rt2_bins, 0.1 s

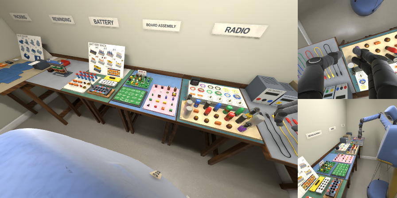R 658 -287 1038, 0 0 -100, 0 100 0, 28, tips 0 -26 177, 15 24 178, -15 24 178. Base. Head 39 47. Camera 117 44 1420, 53 43 -73, 63 -78 -1

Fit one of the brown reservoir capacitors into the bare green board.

0 128 128 128 128 128 128 209 128 128 128 128 128 128 128 128 128 129 126 134 128 128
